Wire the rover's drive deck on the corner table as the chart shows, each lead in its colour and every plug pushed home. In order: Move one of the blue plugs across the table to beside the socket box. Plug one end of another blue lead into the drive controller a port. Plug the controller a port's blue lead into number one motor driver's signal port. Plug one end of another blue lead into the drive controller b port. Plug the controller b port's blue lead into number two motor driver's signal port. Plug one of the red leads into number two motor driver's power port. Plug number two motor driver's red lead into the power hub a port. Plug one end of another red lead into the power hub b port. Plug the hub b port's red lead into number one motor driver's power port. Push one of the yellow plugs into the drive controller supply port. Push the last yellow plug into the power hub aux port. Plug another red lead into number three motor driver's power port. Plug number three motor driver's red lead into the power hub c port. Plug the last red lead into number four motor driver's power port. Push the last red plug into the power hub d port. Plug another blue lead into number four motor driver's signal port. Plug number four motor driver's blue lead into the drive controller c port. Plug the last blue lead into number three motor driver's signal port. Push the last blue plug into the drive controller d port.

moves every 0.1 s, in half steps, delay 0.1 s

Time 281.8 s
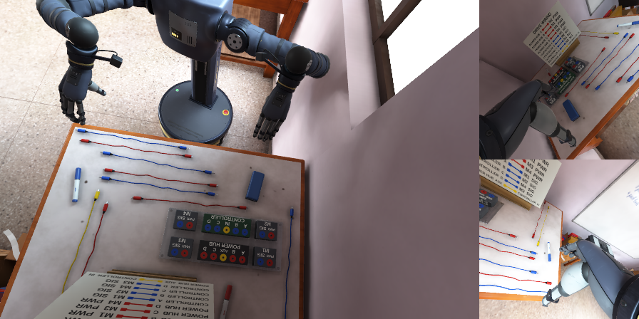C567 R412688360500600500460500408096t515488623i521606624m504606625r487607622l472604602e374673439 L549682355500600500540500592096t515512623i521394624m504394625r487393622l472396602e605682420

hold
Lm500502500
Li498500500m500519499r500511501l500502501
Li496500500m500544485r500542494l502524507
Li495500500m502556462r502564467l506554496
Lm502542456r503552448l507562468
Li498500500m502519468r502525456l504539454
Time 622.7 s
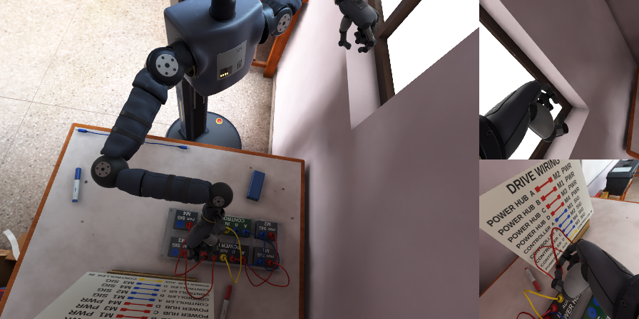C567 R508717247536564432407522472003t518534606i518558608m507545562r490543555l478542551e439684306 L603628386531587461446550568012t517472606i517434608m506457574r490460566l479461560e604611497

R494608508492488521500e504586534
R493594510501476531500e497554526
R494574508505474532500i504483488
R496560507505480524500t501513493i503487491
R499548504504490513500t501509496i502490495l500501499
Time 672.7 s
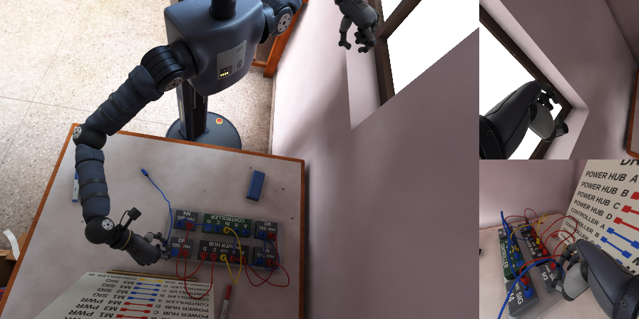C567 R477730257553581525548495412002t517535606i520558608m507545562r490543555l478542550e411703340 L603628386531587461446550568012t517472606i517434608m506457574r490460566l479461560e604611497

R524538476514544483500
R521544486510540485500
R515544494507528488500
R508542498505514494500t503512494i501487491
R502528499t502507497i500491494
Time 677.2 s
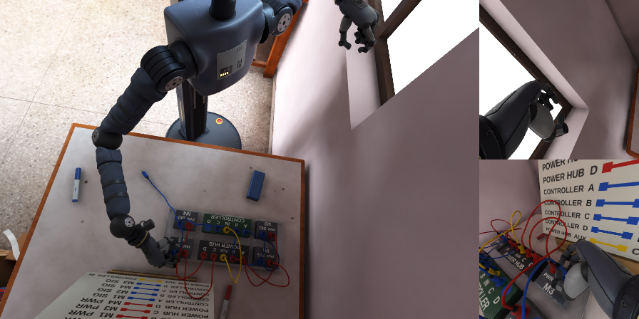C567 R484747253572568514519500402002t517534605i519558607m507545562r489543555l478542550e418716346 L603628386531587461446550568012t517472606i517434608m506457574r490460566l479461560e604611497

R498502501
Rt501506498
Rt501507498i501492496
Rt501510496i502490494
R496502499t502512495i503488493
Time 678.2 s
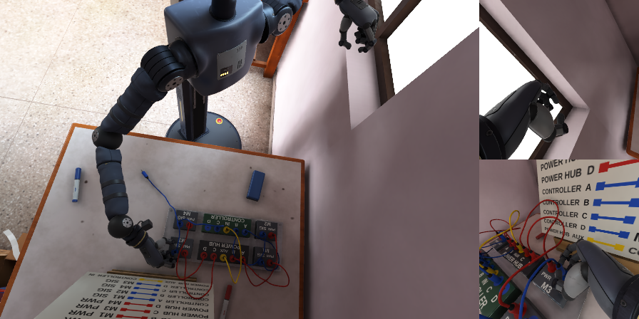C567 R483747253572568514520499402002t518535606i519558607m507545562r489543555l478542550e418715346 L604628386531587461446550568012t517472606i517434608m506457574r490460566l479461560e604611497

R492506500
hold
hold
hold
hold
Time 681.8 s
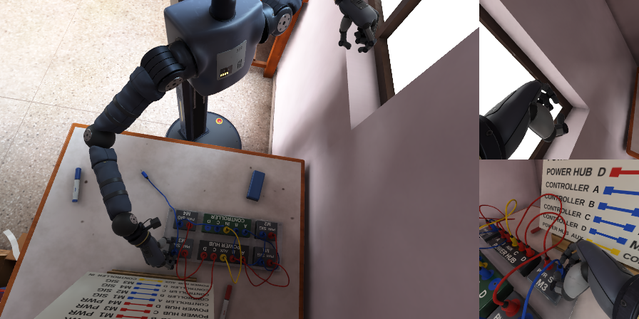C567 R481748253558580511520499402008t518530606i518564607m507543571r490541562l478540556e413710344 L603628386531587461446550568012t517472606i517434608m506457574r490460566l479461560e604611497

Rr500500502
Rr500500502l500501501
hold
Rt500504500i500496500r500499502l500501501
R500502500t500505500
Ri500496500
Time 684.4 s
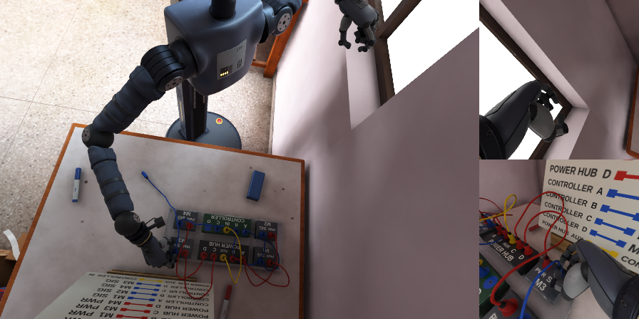C567 R481749253554583510520499402003t520534606i518558607m507545563r490543556l478542551e413709343 L603628386531587461446550567012t517472606i517434608m506457574r490460566l479461560e604611497

R499522502
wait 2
R499514502500500500500t499510495i502490495
R500508500t500501500i500499500
R500506500t500498500i500501500
R500502500t500497500i500503500
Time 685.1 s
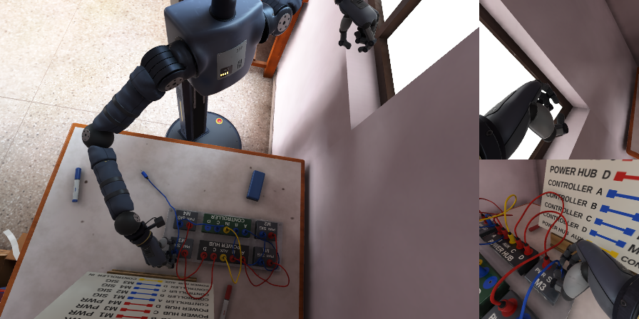C567 R481749253554584509520498402004t520533606i518559607m507545563r490543556l478542551e413709343 L603628386531587461446550568012t517472606i517434608m506457574r490460566l479461560e604611497

R500490500t500496500i500504500
R496474499t499494502i499506500m500499502r500499502l500499501
R480454497t498497500m500499506r500498504l500498504
R465446495498500501500t498499500r500497505l501497504
R466458504494500508500m500500506r500499506l501499505
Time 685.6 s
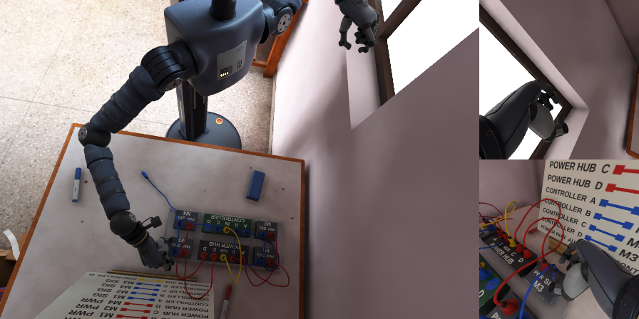C567 R477740252554584509519498402012t518527606i518565607m507544567r490541559l478540554e410705343 L604628386531587461446550568012t517472606i517434608m506457574r490460566l479461560e604611497

R468476518490500515500m500500506
R459480533481502526500r500500502l500500503
R448478544475504534500r500500502
R443476548471508538500m499500502r500500502l500500502
R444480550472510539500
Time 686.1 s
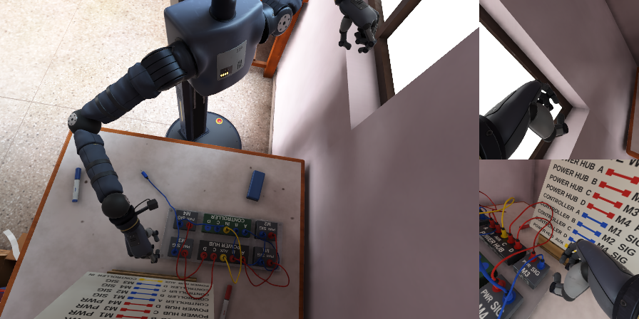C567 R464734260532594491518484403012t518528606i517566607m507544574r490541564l478539558e402703356 L603628386531587461446550568012t517472606i517434608m506457574r490460566l479461560e604611497

R447488549474514541500r500500502
R453494547477520542500l501500501
R459500545479524544500
R463508546483528542500
R467514545485530542500
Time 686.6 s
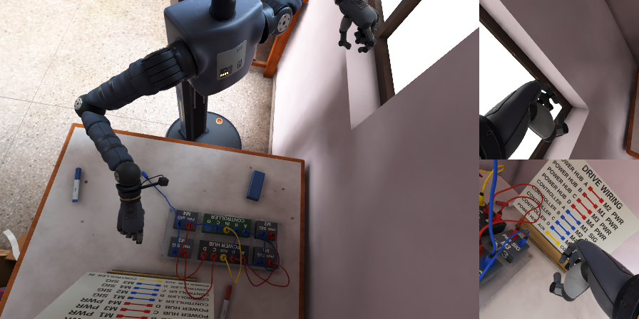C567 R451733271495595470511471405012t518528606i517566607m506544574r490541566l479539559e402708370 L603628386531587461446550568012t517472606i517434608m506457574r490460566l479461560e604611497

R471516544486534544500
R473518543488536545500e531534514
R475520545492536544500e530532504
R475522549496538543500e533532499
R477522557500540542500
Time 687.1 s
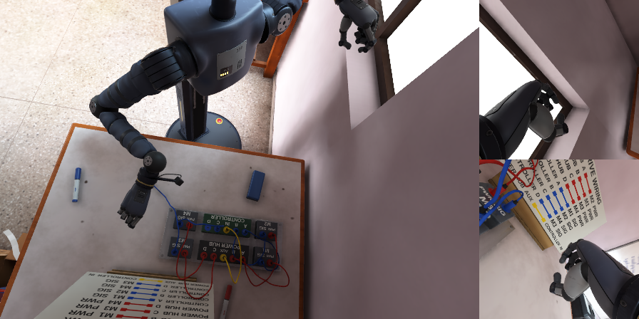C567 R441737284446579471493461408012t518528606i517566607m506544574r490541566l479539560e411719377 L603628386531587461446550568012t517472606i517434608m506457574r490460566l479461560e604611497

R486520573511540536500
R493520590520540527500e567554524
R503518597529536514500e592566552
R512516599536532502500e606562565
R515512596538528493500e608548564
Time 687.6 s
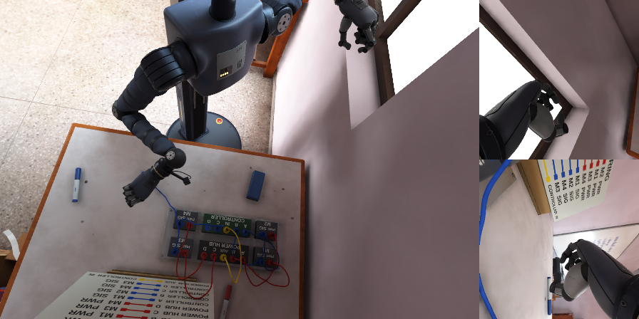C567 R438741308427568506469475408012t518528606i517566607m506544574r490541566l479539560e430732387 L603628386531587461446550568012t517472606i517434608m506457574r490460566l479461560e604611497

R514514592535524490500e584530553
R512522578528520490500
R509532560522516491500
R506538534513510494500
R504538513506504498500
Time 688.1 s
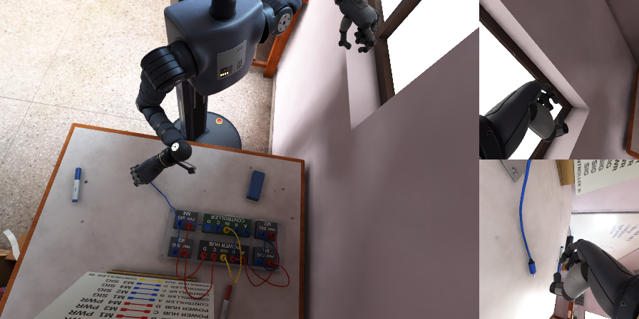C567 R441746327436570532454498411012t518528606i517566607m506544574r490541566l479539560e442736397 L603628386531587461446550568012t517472606i517434608m506457574r490460566l479461560e604611497

R501524502
R500508500
hold
hold
R501518498
R503536497499500498500
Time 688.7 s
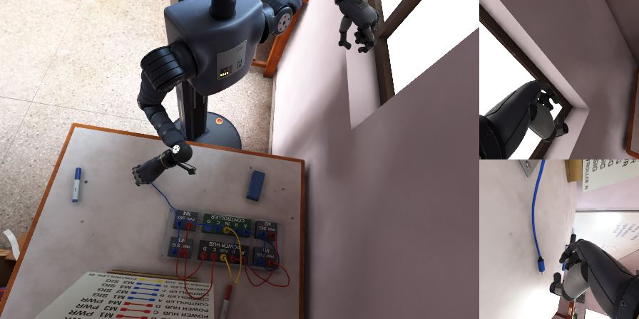C567 R441751328436569533453499412012t518528606i517566607m506544574r490541566l479539560e443735400 L603628386531587461446550568012t517472606i517434608m506457574r490460566l479461560e604611497

R504542499
R502538499
R500530500
R500522500
R500514500
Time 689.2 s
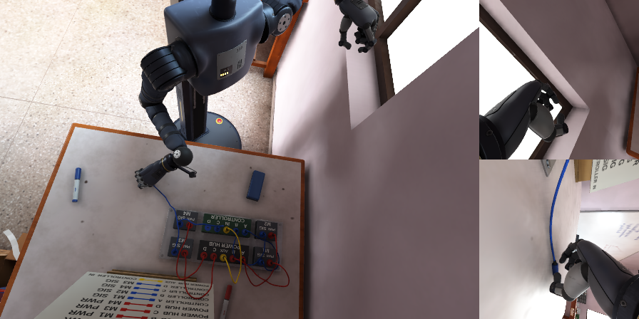C567 R442760327437570534453500412012t518528606i517566607m506544574r490541566l479539560e445735402 L603628386531587461446550568012t517472606i517434608m506457574r490460566l479461560e604611497

R500510500e493498498
hold
hold
Ri500500501
hold
Rt500503501i500497501
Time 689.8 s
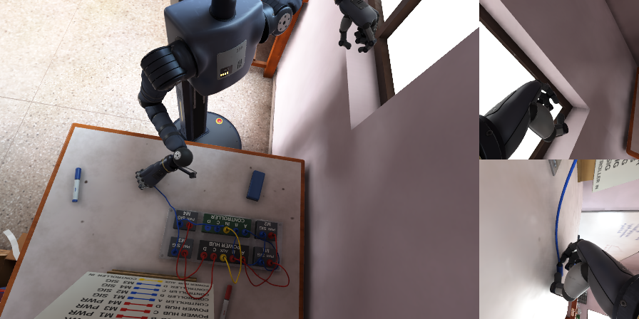C567 R442762327437570533453500412011t517528606i517566608m506544574r490541566l479539560e444735402 L604628386531587461446550568012t517472606i517434608m506457574r490460566l479461560e604611497

R498504501t501504500i501495500
hold
R498506501t501503500i501495500
Ri500495500
R501506502
Rt500502500i500495500
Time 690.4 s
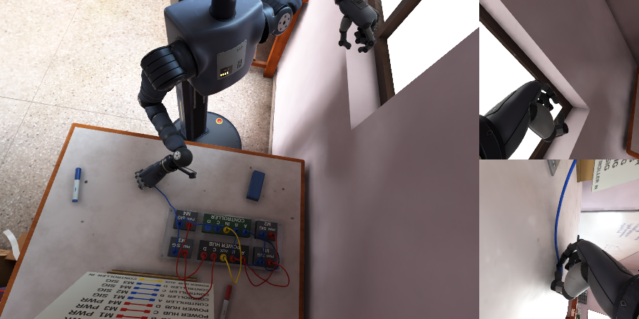C567 R442762327437570533453499412005t517533606i518562608m506543574r490541566l479539560e444735402 L604628386531587461446550568012t517472606i517434608m506457574r490460566l479461560e604611497

Rt501503500i501495500
hold
Rt501501499i501497498
Rt501508496i502490495m500500497r500500498l500500498
Rt502514492i503485491r500500497
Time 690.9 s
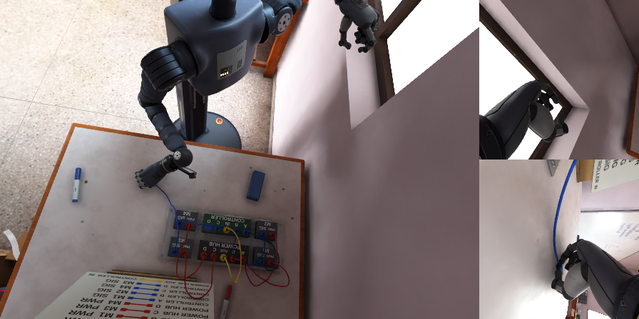C567 R442762327437570533453499412003t517534606i518561608m506543574r490541566l479539560e444735402 L604628386531587461446550568012t517472606i517434608m506457574r490460566l479461560e604611497

Rt503516491i503484491m500500497l500500497
Rt503517490i503483491m500500497r500500497
Rm500500497r500500497l501500498
R501500502m501500497l501501498
R501486502m501500497r500500497l501501498
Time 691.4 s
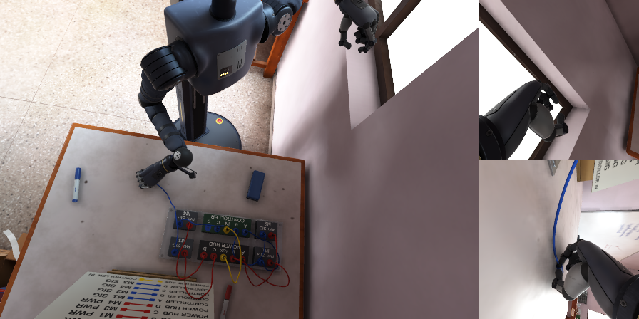C567 R442762327437570533453499412002t517535606i519560607m506544569r491541562l479540556e444735402 L604628386531587461446550568012t517472606i517434608m506457574r490460566l479461560e604611497

R501474496499496498500
R499466484496492493500t502513492i502487493m500500497r499500497l500500498
R497468468491486482500t502509494i501491495m500500497l500500498
R498474449483476472500t501507495i499493496m500500497r500501497e465488495
R496480437479470464500i498493496m500501498r500501498l500501498e433474490
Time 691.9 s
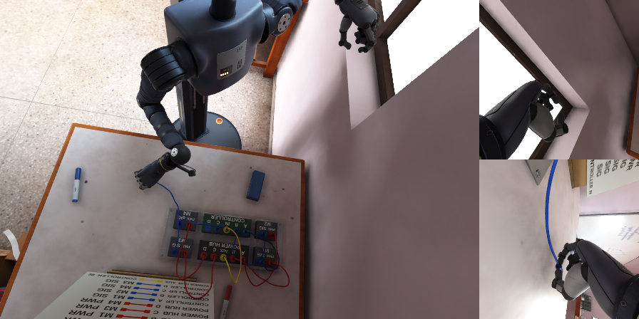C567 R442755322441577525460499408001t517535606i521559608m507544565r490540558l479540553e440734400 L604628386531587461446550568012t517472606i517434608m506457574r490460566l479461560e604611497

R496482430481466462500t502509495e413462486
R499480432482466459500t502511494i502491495m500501499r499501499e424462489
R501478433485468456500t502513493i502489494r500502499l500501499e442470494
R506472436489470453500t502514492i502488493e453474489
R512460442492472452500t502516491i502486492e451472475
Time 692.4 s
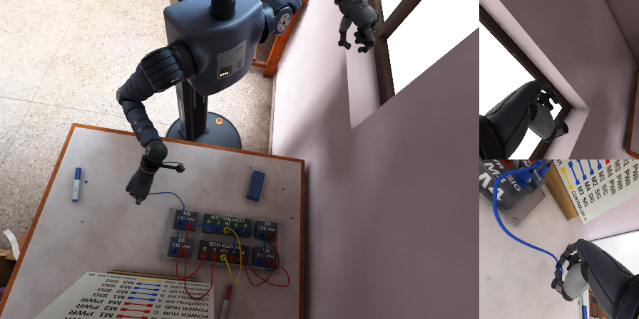C567 R443751303470595498487494401003t518534606i519559607m507545563r490542556l478542551e422726396 L603628386531587461446550568012t517472606i517434608m506457574r490460566l479461560e604611497

R521444450498476449500t502518489i503485490e447468461
R529428463503482447500e459476445
R538412472510488447500t503518490i500483490e477488436
R547404482514494448500r499500500e491498426
R555400488517498449500e497498418
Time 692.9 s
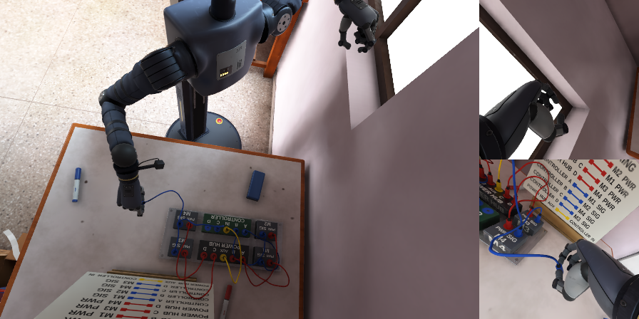C567 R451735293512599497502497400002t516535606i520559608m507545563r490543556l478542550e414721385 L603628386531587461446550568012t517472606i517434608m506457574r490460566l479461560e604611497

R560402491517500451500
R566404491518504455500t504519488
R577412492520510461500
R590424495522514467500t503518489i503485490
R601440498522518475500t503519488i503483489
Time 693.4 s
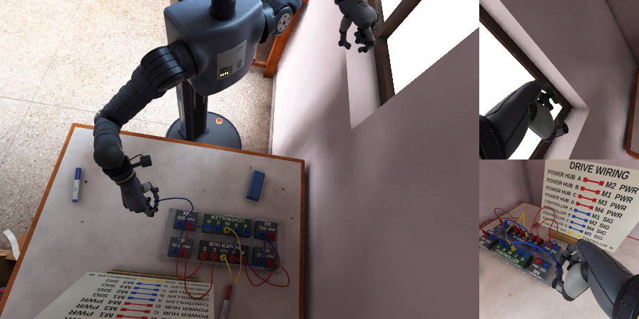C567 R472707291555583512500514401002t518534607i518559608m507545563r490543556l478542550e416719357 L603628386531587461446550568012t517472606i517434608m506457574r490460566l479461560e604611497

R610460499524522481500
R615482502525526486500i503483489
R611512503522532489500
R599548504517540493500
R579578500509544495500
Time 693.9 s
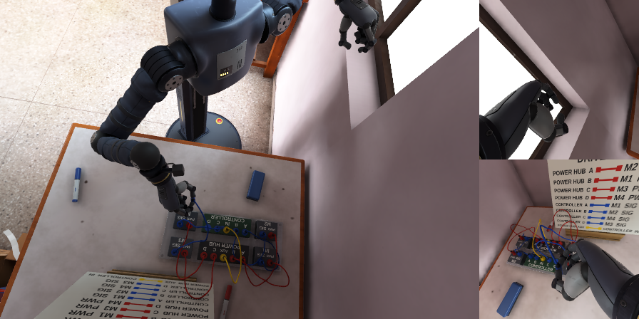C567 R501702291568572512480535409002t518535607i519559608m507545563r490543556l478542550e421713338 L604628386531587461446550568012t517472606i517434608m506457574r490460566l479461560e604611497

R552596493499548498500
R530596487488550501500
R511586482481550506500
R503570474478548509500
R500556471477546513500e551542525
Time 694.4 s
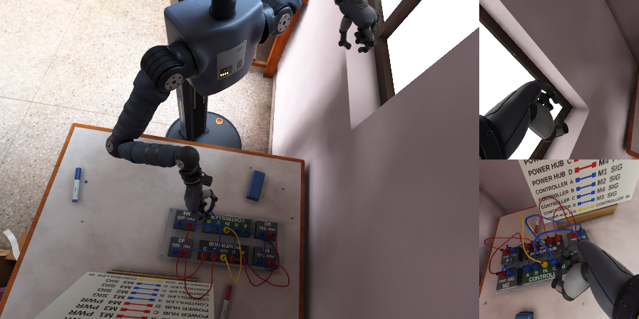C567 R511725286566572477442529424002t518535607i519559608m507545563r490543556l478542550e431724345 L603628386531587461446550568012t517472606i517434608m506457574r490460566l479461560e604611497

R499544467478544517500
R498536465480542518500
R499532467482540518500t503516490i503486492
R498534471484534515500t502512493i501490494
R498536480487524512500i502490495
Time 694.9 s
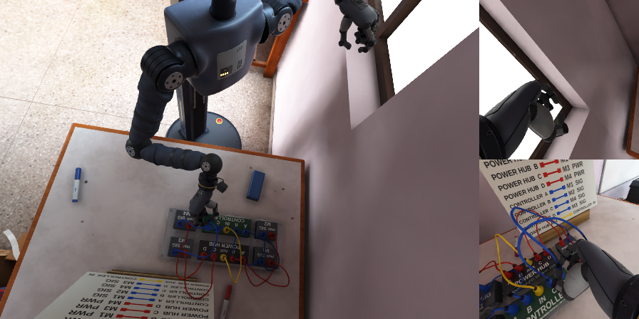C567 R510735276540572443415506448002t518534607i518559608m507545563r490543556l478542550e446731345 L604628386531587461446550568012t517472606i517434608m506457574r490460566l479461560e604611497

R499536490493514506500t501510494i501492496
R501528498
R500514500
R498504501
hold
